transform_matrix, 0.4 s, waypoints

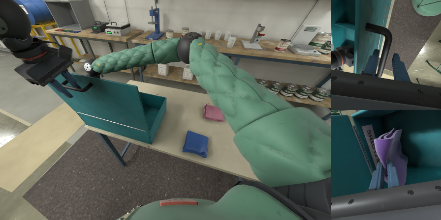R 702 278 157, -39 22 -90, 78 -44 -44, 9. L 521 233 385, 14 -8 -99, -86 48 -16, 29. Base. Head -12 46. Camera 136 -13 628, 68 -15 -72, -21 -98 0
right matrix: 0.492 0.781 -0.386 0.702 0.871 -0.441 0.216 0.278 -0.002 -0.442 -0.897 0.157; gripper: 0.009
left matrix: -0.491 -0.859 0.143 0.521 -0.871 0.484 -0.081 0.233 0.000 -0.165 -0.986 0.385; gripper: 0.029
base: 0.000 0.000 0.000
head: -0.209 0.803

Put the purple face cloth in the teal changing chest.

right matrix: 0.492 0.760 -0.425 0.701 0.871 -0.427 0.244 0.278 0.004 -0.490 -0.872 0.130; gripper: 0.005
left matrix: -0.491 -0.859 0.143 0.521 -0.871 0.484 -0.080 0.233 0.000 -0.164 -0.986 0.385
head: -0.208 0.803
